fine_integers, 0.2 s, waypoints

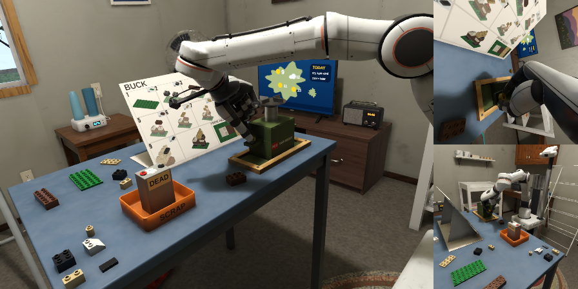R 617 101 99, -36 -32 -88, 65 -76 1, 10, tips 21 45 176, 22 88 178, 9 64 89, -15 61 79, -31 60 72. Base. Camera 70 690 398, 71 -60 -37, -67 -74 -9
61684,10148,9854,27018,9985,-6946,973,2096,4476,17642,2205,8792,17782,909,6367,8874,-1473,6110,7919,-3128,5978,7188,0,0,0

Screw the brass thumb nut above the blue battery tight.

61593,10132,9763,27260,9436,-7320,0,2258,5899,17255,2387,7439,17394,901,6370,8865,-1469,6091,7921,-3039,5933,7234,17,14,2
